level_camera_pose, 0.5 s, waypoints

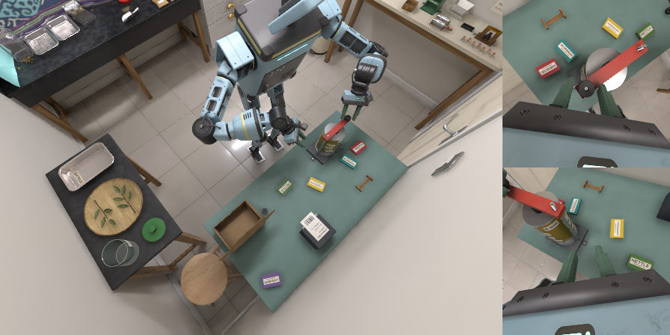R 224 947 504, 63 77 -12, -19 1 -98, 34. L 446 926 621, -7 89 -44, -99 -3 10, 44. Base. Camera 1168, -2 93 37, 100 2 0
R556737376563577488481501402034 L611732405493589456401497510044 B500500500

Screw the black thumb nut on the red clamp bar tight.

L611732405500600499401500488044
